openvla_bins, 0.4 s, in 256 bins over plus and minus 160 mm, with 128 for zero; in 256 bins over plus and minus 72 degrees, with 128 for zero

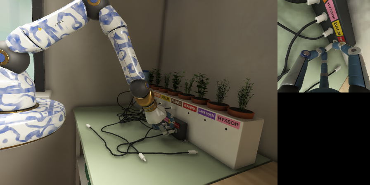R 121 172 712, 47 75 46, 80 -14 -59, 18, tips 0 -6 146, 31 18 147, -8 7 147. Base. Camera 321, 8 -98 -17

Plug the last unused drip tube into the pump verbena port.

132 127 132 132 129 122 6 128 128 128 128 128 128 128 128 128 128 128 128
